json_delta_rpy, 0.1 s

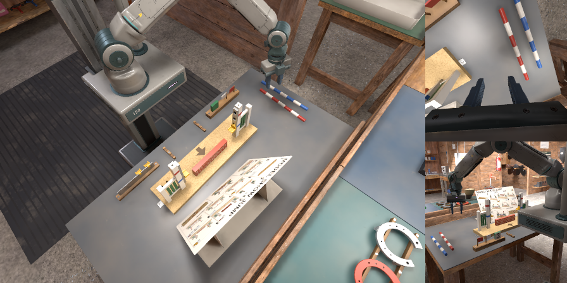R 509 434 957, 14 0 -99, 42 90 6, 44. Base. Camera 813 -242 1686, -36 34 -87, 73 69 -3

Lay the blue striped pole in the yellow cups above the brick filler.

{"arm": {"position": {"x": -0.9, "y": 17.9, "z": -13.7}, "rotation": {"roll": -1.0, "pitch": -1.6, "yaw": 3.0}}}
